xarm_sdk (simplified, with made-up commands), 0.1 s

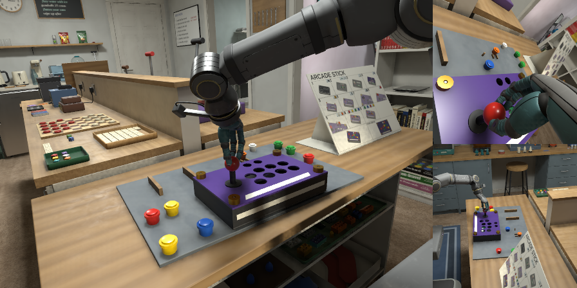R 488 180 130, -1 1 -100, 52 -85 -2, 23, tips 12 21 104, 20 57 105, 5 57 105. Base. Camera 1 498 358, 82 -47 -31, -51 -86 -6
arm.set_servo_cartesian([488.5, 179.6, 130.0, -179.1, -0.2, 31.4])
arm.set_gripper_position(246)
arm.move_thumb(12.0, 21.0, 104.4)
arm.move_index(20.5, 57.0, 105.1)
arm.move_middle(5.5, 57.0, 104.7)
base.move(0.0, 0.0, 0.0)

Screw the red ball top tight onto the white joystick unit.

arm.set_servo_cartesian([487.6, 179.6, 127.2, -179.9, 0.0, 4.9])
arm.set_gripper_position(87)
arm.move_thumb(15.0, 27.0, 103.4)
arm.move_index(19.2, 53.8, 104.7)
arm.move_middle(5.5, 55.0, 104.7)
base.move(0.0, -0.1, 0.0)
